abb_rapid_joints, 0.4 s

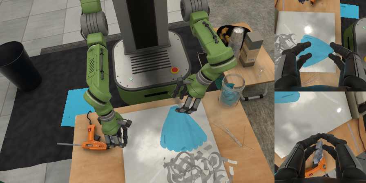R joints 2 5 29 50 30 -82 45, 588 -189 102, 27 10 -96, 88 -43 20, 0, tips 18 -3 148, 18 9 148, -18 13 147, -18 -13 146. L joints 2 9 10 79 74 -121 44, 500 75 171, 0 -53 -85, -100 0 0, 50, tips 18 33 147, 18 -33 147, -18 -33 147, -18 33 147. Torso joints 404. Camera 985 -40 949, -60 -5 -80, 12 98 -15
T_ROB_R: MoveAbsJ [2.2,5.0,29.4,50.3,30.4,-82.0,44.7], vmax, fine, tool0;
T_ROB_R: g_MoveTo 0.0;
T_ROB_R: Set_thumb [18.4,-3.1,147.6];
T_ROB_R: Set_index [18.4,8.8,147.9];
T_ROB_R: Set_middle [-18.4,12.7,146.5];
T_ROB_R: Set_ring [-18.4,-12.8,146.4];
T_ROB_L: MoveAbsJ [1.5,8.7,9.7,79.4,73.6,-120.6,44.1], vmax, fine, tool0;
T_ROB_L: g_MoveTo 49.8;
T_ROB_L: Set_thumb [18.4,33.0,146.6];
T_ROB_L: Set_index [18.4,-32.8,146.6];
T_ROB_L: Set_middle [-18.4,-32.8,146.6];
T_ROB_L: Set_ring [-18.4,32.8,146.6];
Set_torso [404.3];

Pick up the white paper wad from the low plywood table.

T_ROB_R: MoveAbsJ [1.2,4.1,28.0,57.1,38.6,-92.0,7.9], vmax, fine, tool0;
T_ROB_R: g_MoveTo 0.4;
T_ROB_R: Set_thumb [18.4,2.1,145.3];
T_ROB_R: Set_index [18.4,1.4,144.8];
T_ROB_R: Set_middle [-18.4,8.9,145.3];
T_ROB_R: Set_ring [-18.4,-9.3,145.3];
T_ROB_L: MoveAbsJ [1.5,7.9,11.5,78.3,73.5,-120.3,43.9], vmax, fine, tool0;
T_ROB_L: g_MoveTo 50.3;
T_ROB_L: Set_thumb [18.4,33.9,147.0];
T_ROB_L: Set_index [18.4,-33.1,146.6];
T_ROB_L: Set_middle [-18.4,-33.1,146.6];
T_ROB_L: Set_ring [-18.4,33.1,146.6];
